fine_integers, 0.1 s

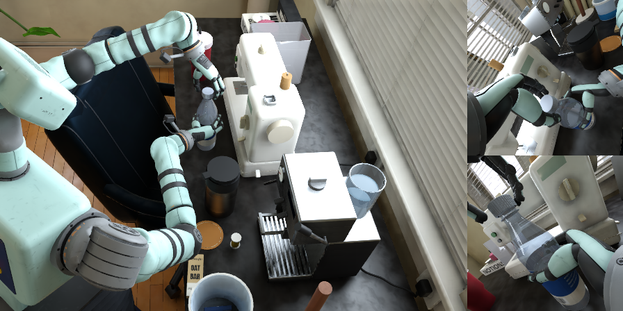R 651 13 114, 83 52 -19, 53 -85 0, 54, tips 11 6 105, 18 75 108, 4 71 106. L 641 12 225, 0 0 -100, -20 98 0, 43, tips 13 -11 104, 17 -68 105, 3 -67 105. Camera -102 -584 1082, 54 35 -77, 62 -78 8
65101,1317,11434,-20981,-5981,-17357,5370,1138,649,10549,1817,7465,10796,437,7094,10580,64059,1241,22501,3229,-31239,-40,4350,1287,-1146,10444,1728,-6778,10489,308,-6734,10526

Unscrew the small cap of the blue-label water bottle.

65106,1308,11269,-21010,-6006,-17343,3865,1293,4266,9934,1721,5302,10786,395,6200,10385,64219,1093,22588,3248,-31234,-48,3372,1287,-1646,10444,1728,-6278,10489,308,-6234,10526
